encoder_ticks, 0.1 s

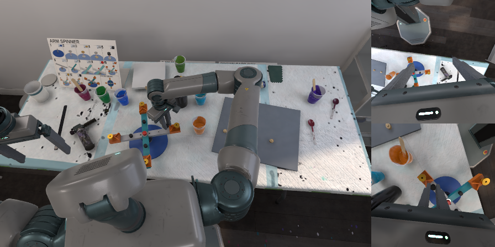R joints 84 29 -91 114 83 -89 47, 518 -85 163, -1 -1 -100, -62 78 0, 17. L joints 140 60 -91 137 -42 100 -99, 303 277 484, 0 0 -100, 0 100 0, 128. Torso joints 724. Base. Camera -55 -139 1098, 51 -3 -86, -18 -98 -7
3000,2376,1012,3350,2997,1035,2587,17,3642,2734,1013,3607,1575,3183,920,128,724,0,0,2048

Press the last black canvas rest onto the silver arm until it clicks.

2975,2306,1002,3285,2965,1051,2593,0,3642,2734,1013,3607,1575,3182,921,128,724,0,0,2048
